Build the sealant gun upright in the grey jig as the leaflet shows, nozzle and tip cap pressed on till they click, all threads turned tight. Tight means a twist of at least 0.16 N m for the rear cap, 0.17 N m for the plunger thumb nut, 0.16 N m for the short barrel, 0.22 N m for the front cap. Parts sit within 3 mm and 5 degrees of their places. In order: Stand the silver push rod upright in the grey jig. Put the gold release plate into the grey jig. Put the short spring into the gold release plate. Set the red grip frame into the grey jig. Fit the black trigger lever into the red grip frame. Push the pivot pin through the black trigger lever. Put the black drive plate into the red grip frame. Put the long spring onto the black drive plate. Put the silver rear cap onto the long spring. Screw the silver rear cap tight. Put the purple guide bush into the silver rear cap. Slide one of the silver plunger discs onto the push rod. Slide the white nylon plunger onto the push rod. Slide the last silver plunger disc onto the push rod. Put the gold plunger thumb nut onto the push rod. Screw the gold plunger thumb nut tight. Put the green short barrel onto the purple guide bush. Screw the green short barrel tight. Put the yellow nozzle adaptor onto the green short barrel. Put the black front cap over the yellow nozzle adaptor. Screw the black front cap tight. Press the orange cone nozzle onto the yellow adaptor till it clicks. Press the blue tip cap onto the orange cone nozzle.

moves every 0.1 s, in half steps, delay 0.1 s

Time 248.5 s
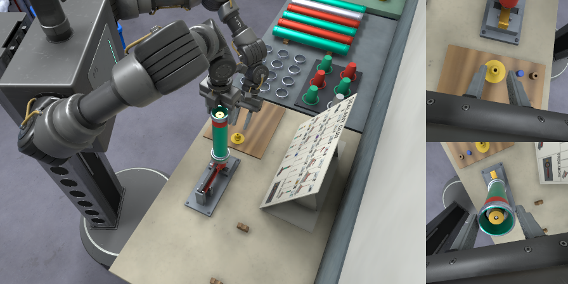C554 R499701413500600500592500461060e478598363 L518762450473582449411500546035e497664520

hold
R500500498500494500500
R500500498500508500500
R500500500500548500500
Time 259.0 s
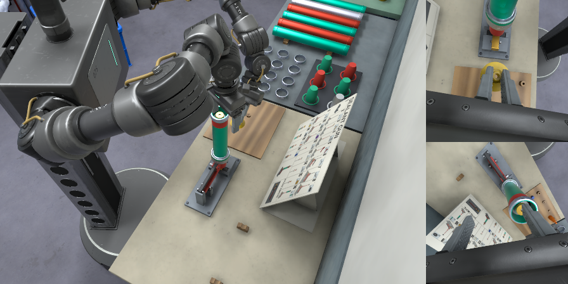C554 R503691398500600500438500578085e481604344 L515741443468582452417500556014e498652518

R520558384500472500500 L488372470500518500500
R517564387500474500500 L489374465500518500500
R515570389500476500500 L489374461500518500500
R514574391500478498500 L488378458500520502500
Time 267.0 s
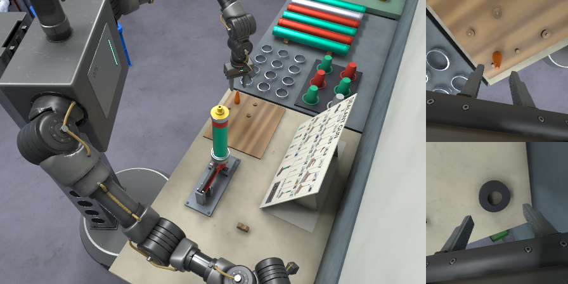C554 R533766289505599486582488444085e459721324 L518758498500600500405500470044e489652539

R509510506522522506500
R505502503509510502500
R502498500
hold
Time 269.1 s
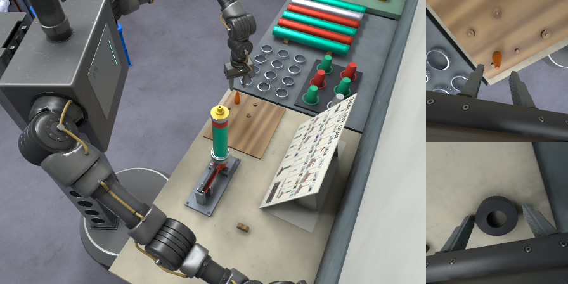C554 R535781290500600500574500432085e467710319 L518758498500600500405500470044e489652539

hold
hold
hold
hold
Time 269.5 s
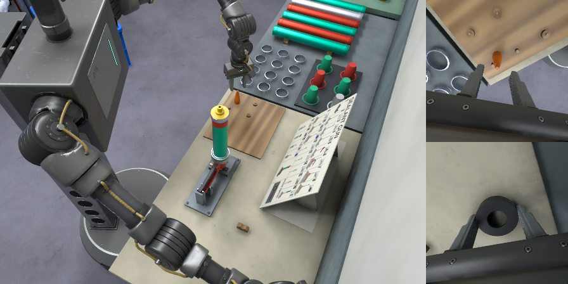C554 R535781290500600500574500432065e467710319 L518758498500600500405500470044e489652539

hold
R500472502500494498500
R501448504497486493500
R502440510486464480500
R501444516476442468500
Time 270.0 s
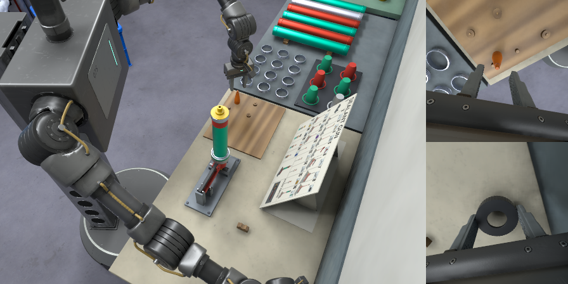C554 R535774290504600498578496438065e466712320 L518758498500600500405500470044e489652539

R502448522470428461500
R505448524470424459500
R503446528466424460500
R502444532462426462500e439542502
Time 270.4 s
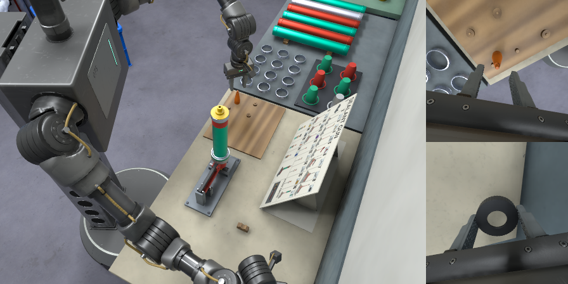C554 R536762295539591487591460492065e452729328 L518758498500600500405500470044e489652539

R501442536456426464500e429536479
R500440541456426464500
R498440545454426464500
R497438547450426463500
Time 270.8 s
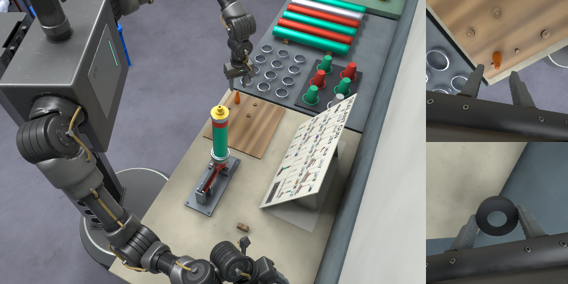C554 R536752302564576487573446542065e441734325 L518758498500600500405500470044e489653539

R498438551446428462500
R494436554444432462500
R493434558441434460500
R491434559439434461500
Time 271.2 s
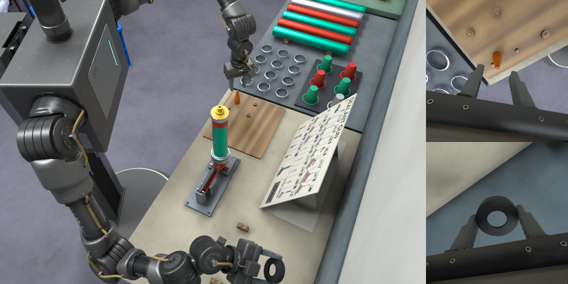C554 R535739312584554499528458586065e425737318 L518758498500600500405500470044e489652539

R489436561438436461500
R488436563435438460500
R486438566433440458500
R484440566433442458500
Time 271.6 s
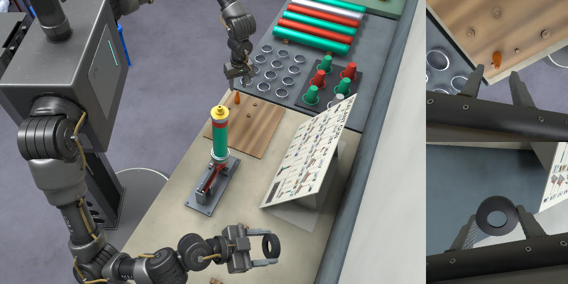C554 R532726324592533519480499598065e415736313 L518758498500600500405500470044e489652539

R483440569432442456500
R481442571432444456500e506478470
R479444573430446454500
R477446574430446454500
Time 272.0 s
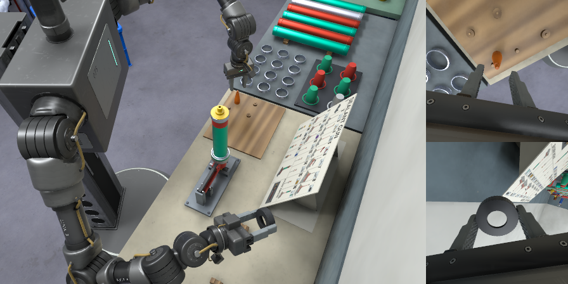C554 R528713340587519546452559565065e415731305 L518758498500600500405500470044e489652539

R477448574432446454500
R476450574432446454500
R476454574432446452500
R474454574432446452500
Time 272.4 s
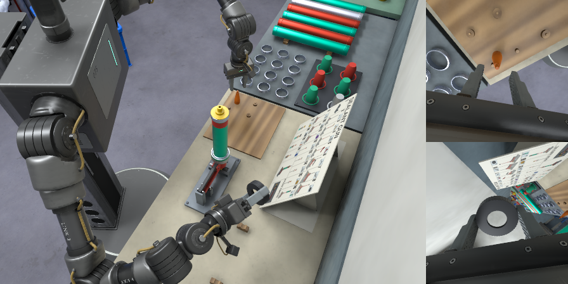C554 R524704354573519565460590519065e420724298 L518758498500600500405500470044e489652539

R474456574432446452500
R474460574432446452500
R474464574434444454500
R473466572434444456500e601404487
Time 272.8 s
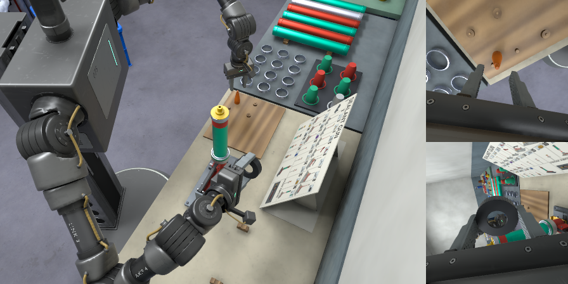C554 R518696369554532578497593464065e435711292 L518758498500600500405500470044e489652539

R473466572435442458500e603376484
R473470570433442460500e602356493
R472474568436442463500e605350514
R472476568436440465500e604342535
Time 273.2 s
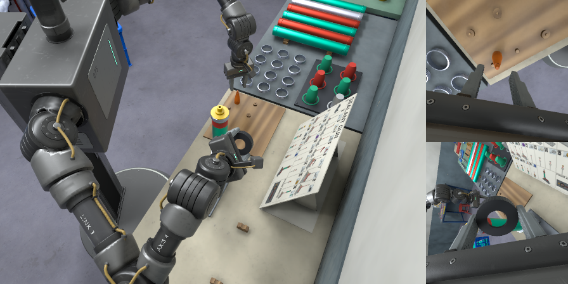C554 R513690383535554576543563436065e455689290 L518758498500600500405500470044e489652539

R474480568437440469500e598340554
R474482566438438473500e590332574
R474484566437438480500e580324597
R474488564438440483500e561320617
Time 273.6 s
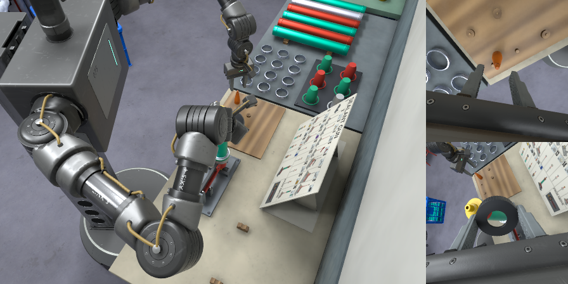C554 R506686399517582555583519447065e479648305 L518758498500600500405500470044e489652539

R474492564439440489500e543322638
R473494562440438495500e522328659
R475498560441442501500e503346675
R478500555446448504500e486370680
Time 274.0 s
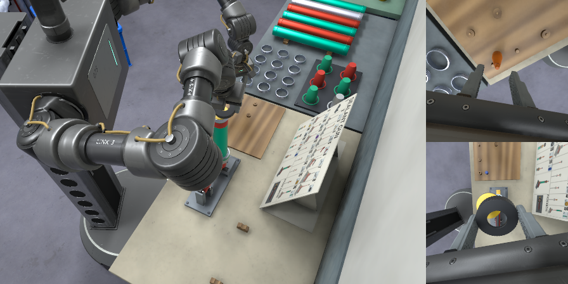C554 R501685411504598522599499483065e484614336 L518758498500600500405500470044e489653539

R483502540458460504500e477410647
R488500525474474503500e482450599
R494500509488488502500
hold
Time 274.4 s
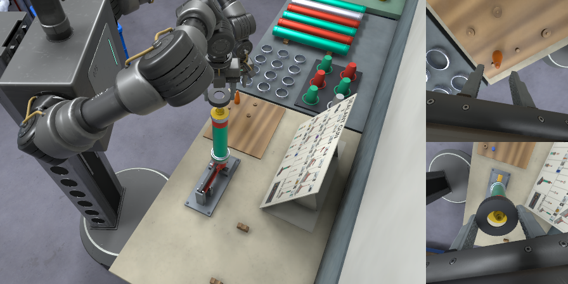C554 R498685418500600500600500504065e480601359 L518758499500600500405500470044e489652539

hold
hold
hold
hold
